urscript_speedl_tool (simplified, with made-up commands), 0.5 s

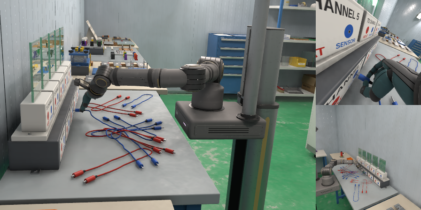R -283 405 1346, -43 90 -4, -12 -1 99, 2, tips 15 27 91, 15 47 92, 5 38 53. Base. Camera 439, 1 26 97, 100 -5 0

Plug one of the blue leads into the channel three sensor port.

speedl(in_tool([0.023, -0.007, 0.013, 0.62, -0.02, 0.31]), a=5)
rq_move(255)
set_thumb([0.000, 0.004, -0.004])
set_index([0.002, -0.004, -0.004])
set_middle([0.000, 0.000, 0.000])
set_base([0.000, 0.000, 0.000])
